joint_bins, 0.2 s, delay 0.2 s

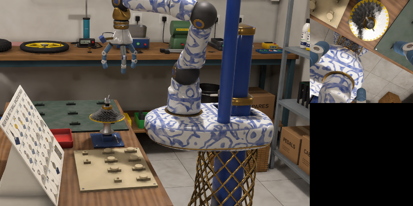R joints -93 45 -124 120 36 90 48, 335 28 298, -1 0 -100, 1 -100 0, 109, tips 0 -63 147, 54 31 147, -55 31 147. Torso joints 518. Base. Camera 624 1814 689, -23 -93 -28, -97 22 4

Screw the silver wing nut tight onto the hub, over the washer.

done
